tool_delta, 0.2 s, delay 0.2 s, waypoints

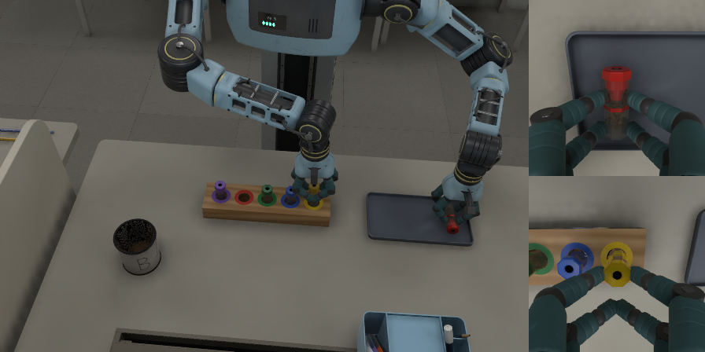R 113 951 779, 5 100 2, 100 -5 -9, 18, tips 19 -17 131, 19 18 131, -19 4 127, -19 -6 127. L 443 1027 778, 0 100 0, -100 0 9, 17, tips 18 16 129, 19 -17 131, -19 -17 131, -19 16 130. Base. Camera 1052, 0 75 66, 100 0 0

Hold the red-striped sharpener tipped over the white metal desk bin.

R500501520503501500485t500518493i501471484m500483489r500518489 L502520440493507513485t500469480i500546462m500546461r500454462 B500500500
